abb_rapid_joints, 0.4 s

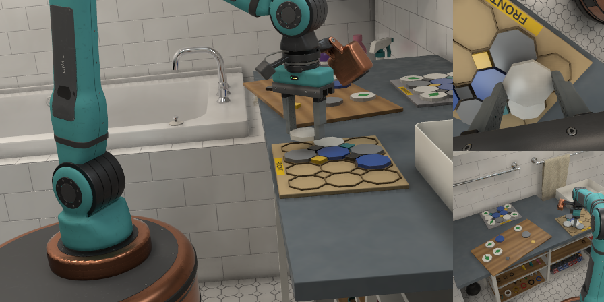R joints 47 2 113 1 65 -76, 463 -423 54, 0 1 -100, -49 87 1, 57. Camera 16 -1504 415, 24 92 -32, 95 -29 -9
MoveAbsJ [46.7,2.1,113.1,0.6,65.0,-76.0], vmax, fine, tool0;
g_MoveTo 56.9;

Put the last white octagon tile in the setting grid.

MoveAbsJ [54.0,5.5,110.0,-0.2,64.2,-81.0], vmax, fine, tool0;
g_MoveTo 47.0;
